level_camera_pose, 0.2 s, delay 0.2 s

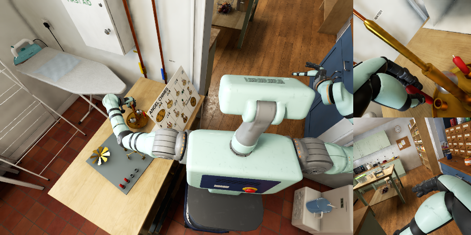R 535 570 618, -52 37 77, 82 -3 57, 81, tips 13 -10 103, 18 89 104, 3 90 105. L -357 922 710, 5 100 7, -57 9 -81, 6, tips 13 -30 105, 20 -48 106, 5 -50 105. Base. Camera 1871, -5 83 55, 100 6 0
R634643404448537577582497557081t500500500i500500500m500500500 L411730427505600507443509419006t500500500i500500500m500500500 B500500500

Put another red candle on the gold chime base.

L411734427508600504443507418000t500495499i499503499m500501499
